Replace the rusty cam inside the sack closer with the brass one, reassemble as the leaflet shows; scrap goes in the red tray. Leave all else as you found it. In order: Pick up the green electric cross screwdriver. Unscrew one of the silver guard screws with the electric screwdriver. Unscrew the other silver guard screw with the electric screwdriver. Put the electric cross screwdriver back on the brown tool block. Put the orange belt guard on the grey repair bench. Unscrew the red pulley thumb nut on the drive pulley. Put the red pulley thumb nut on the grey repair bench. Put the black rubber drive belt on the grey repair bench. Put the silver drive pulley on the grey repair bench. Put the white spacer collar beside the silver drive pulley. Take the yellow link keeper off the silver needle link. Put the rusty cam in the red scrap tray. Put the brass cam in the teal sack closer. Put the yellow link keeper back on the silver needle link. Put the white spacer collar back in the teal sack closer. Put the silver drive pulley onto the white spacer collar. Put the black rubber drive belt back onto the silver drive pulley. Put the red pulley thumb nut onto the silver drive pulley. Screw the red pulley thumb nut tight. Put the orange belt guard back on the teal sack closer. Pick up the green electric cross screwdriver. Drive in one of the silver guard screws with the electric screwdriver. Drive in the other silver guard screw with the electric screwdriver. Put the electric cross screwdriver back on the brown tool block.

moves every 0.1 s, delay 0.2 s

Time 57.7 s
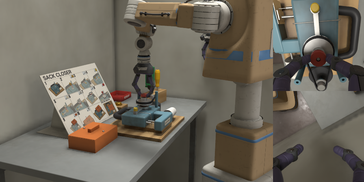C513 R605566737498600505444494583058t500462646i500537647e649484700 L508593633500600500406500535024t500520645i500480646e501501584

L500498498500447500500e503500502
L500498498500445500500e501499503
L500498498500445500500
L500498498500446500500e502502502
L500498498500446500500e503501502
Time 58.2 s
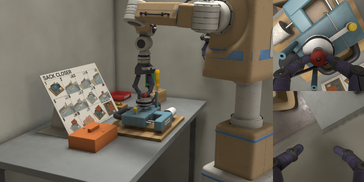C513 R605566737498600505444494583058t500462646i500537647e649484700 L508593633500600500421500439024t500520645i500480647e501501584

L500498498500446500500e503500502
L500498498500447500500e500500503
L500498498500448500500e500500503
L500499498500451500500
L500498498500457500500
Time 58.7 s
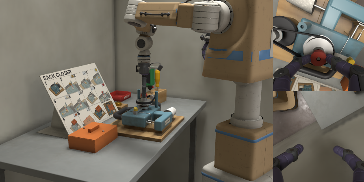C513 R605566737498600505444494583058t500462646i500537647e649484700 L508593633500600500510500400024t500520646i500480647e501501585

L500498498501473500500
hold
L500498498500499500500
hold
hold
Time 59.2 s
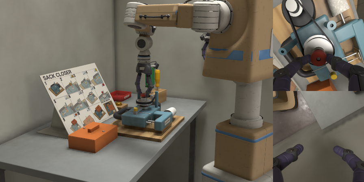C513 R605566737498600505444494583058t500462646i500537647e649484700 L508593633500600500565500424024t500521646i500480647e501504584

Lt500489496i500517493
Lt500496499i500506498
Lt500501500i500499500
Lt500503500i500497500
L500499498t500504500i500495500
L500499498500503500500
L501499498500518500500e502494504
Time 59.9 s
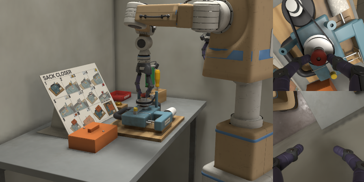C513 R605566737498600505444494583058t500462646i500537647e649484700 L508593633500600500564500424029t500524646i500478647e501504584

L501499498500534500500
L500498498500546500500i500499500
L500498498500551500500
L501499498500553500500
L501499498500555500500t500501500e506488505
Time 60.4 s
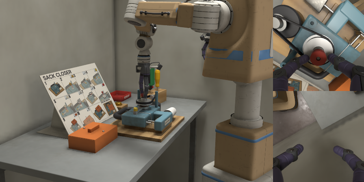C513 R605566737498600505444494583058t500462646i500537647e649484700 L508593633500600500525500403035t500526646i500474647e501501585

L500499498500555499500
L500498498500553499500
L500498498500555500500
L500499498500554500500
L500499498500555500500e502500502
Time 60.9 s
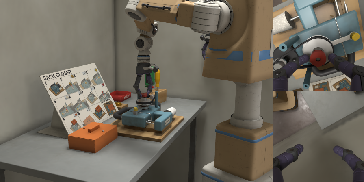C513 R605566737498600505444494583058t500462646i500537647e649484700 L508593633500600500425500434036t500527646i500474647e503495586

L500499499501554500500
L500499498501553500500e500504501
L501498498500554500500e500504501
L500499498500554500500
L500499498500554500500e502500502
